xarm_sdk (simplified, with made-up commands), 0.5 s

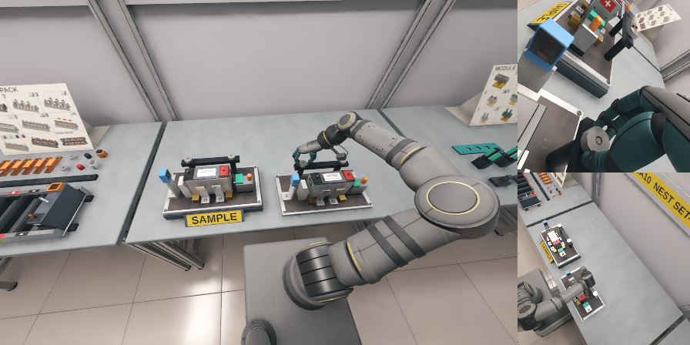R 434 -64 116, -1 1 -100, 31 95 1, 21, tips 11 21 104, 19 55 105, 3 54 104. Base. Head -6 53. Camera 13 150 632, 60 -6 -80, -10 -100 0
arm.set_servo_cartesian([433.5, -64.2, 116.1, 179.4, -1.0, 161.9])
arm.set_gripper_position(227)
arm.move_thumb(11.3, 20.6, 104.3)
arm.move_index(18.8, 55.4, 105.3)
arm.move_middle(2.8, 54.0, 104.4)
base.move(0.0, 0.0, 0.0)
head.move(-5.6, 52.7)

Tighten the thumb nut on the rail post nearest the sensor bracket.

arm.set_servo_cartesian([434.8, -63.6, 116.5, 180.6, -1.2, 97.5])
arm.set_gripper_position(72)
arm.move_thumb(15.3, 38.6, 99.3)
arm.move_index(17.7, 45.1, 102.3)
arm.move_middle(3.1, 50.5, 103.0)
base.move(0.0, -0.1, 0.0)
